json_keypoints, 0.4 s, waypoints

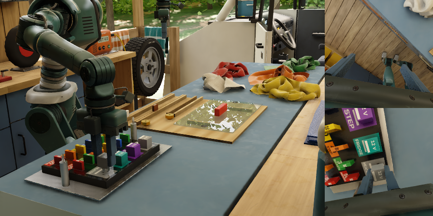R 295 -747 63, 0 0 -100, 89 -45 0, 27. L 411 325 233, 0 0 -100, 0 -100 0, 110. Base. Camera 468 -1590 435, -4 96 -29, 100 3 -3
{"right": {"points": [294.9, -746.9, 182.8, 274.4, -736.4, 62.8, 316.0, -757.4, 62.9]}, "left": {"points": [411.2, 325.4, 353.3, 411.2, 260.4, 233.3, 411.2, 390.4, 233.3]}, "base": [0.0, 0.0, 0.000]}

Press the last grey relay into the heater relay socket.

{"right": {"points": [295.2, -745.9, 181.3, 286.0, -741.2, 61.3, 304.8, -750.6, 61.3]}, "left": {"points": [411.2, 325.4, 353.1, 411.2, 260.4, 233.1, 411.2, 390.4, 233.1]}, "base": [-0.1, 0.2, 0.000]}
